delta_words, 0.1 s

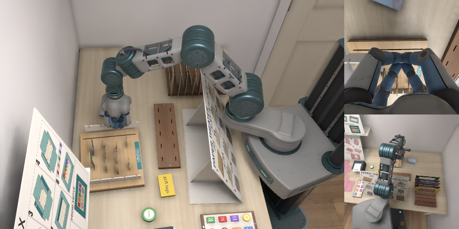R -123 1123 776, 3 100 -6, 80 -6 -59, 4, tips 0 -12 156, 11 0 157, 0 11 157, -12 0 157. Base. Camera 2017, 6 80 59, 100 -7 0

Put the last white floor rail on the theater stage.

R left 12 down 18 near 11 tipnear 1 cw 1 tipleft 1 close 4t500513493i476502485m499480488r518502490 B500500500
